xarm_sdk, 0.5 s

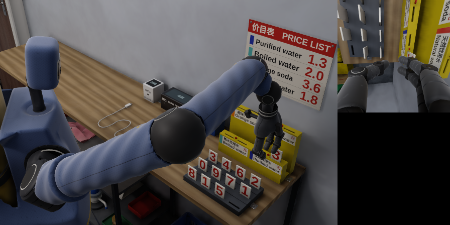R 815 -186 1027, 16 10 -98, 81 55 19, 22, tips 0 -23 177, 15 22 178, -15 21 178. Base. Camera 289 -1149 1884, 15 82 -55, 98 -18 -1
arm.set_servo_cartesian([815.2, -186.2, 1027.2, 169.0, 0.2, 123.9])
arm.set_gripper_position(121)
arm.move_thumb(0.0, -22.8, 176.7)
arm.move_index(15.2, 21.5, 178.3)
arm.move_middle(-15.2, 21.0, 177.6)
base.move(0.0, 0.0, 0.0)

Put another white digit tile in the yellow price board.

arm.set_servo_cartesian([736.3, -234.0, 970.9, 172.1, -0.2, 124.1])
arm.move_thumb(0.0, -22.8, 176.8)
arm.move_index(15.2, 21.6, 178.4)
arm.move_middle(-15.2, 21.1, 177.5)
base.move(0.2, 0.0, 0.0)
